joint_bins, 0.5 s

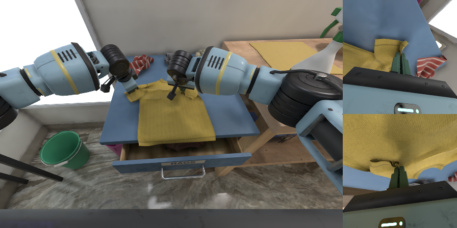R joints 115 9 -94 68 -124 76 -100, 689 -54 149, 49 -12 -86, 27 96 1, 2. L joints 115 29 -92 78 66 -71 -3, 684 184 150, 40 3 -92, 75 56 34, 3. Torso joints 353. Base. Head 0 52. Camera 208 0 568, 62 0 -79, 0 -100 0

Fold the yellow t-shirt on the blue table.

138 132 137 133 134 126 125 0 128 128 128 128 128 128 128 0 128 128 128 128 128 128
